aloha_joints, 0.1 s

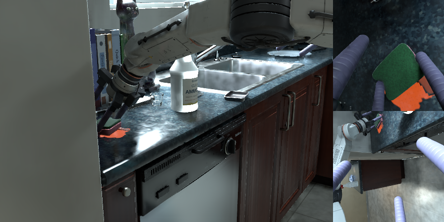R joints 135 67 57 142 69 32 55, 498 -50 229, 51 70 -50, 58 -71 -41, 116. L joints 103 42 59 70 65 51 5, 872 376 34, 60 11 -79, -23 -92 -31, 85. Torso joints 733. Camera 115 1074 349, 58 -77 -28, -80 -60 -2
[1.801, 0.727, 1.033, 1.215, 1.137, 0.892, 0.093, 0.74, 2.357, 1.174, 0.999, 2.483, 1.212, 0.553, 0.952, 1.00, 0.733]

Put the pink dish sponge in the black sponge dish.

[1.847, 0.784, 1.001, 1.360, 1.046, 0.910, 0.204, 0.73, 2.357, 1.175, 0.999, 2.484, 1.213, 0.553, 0.951, 1.00, 0.733]
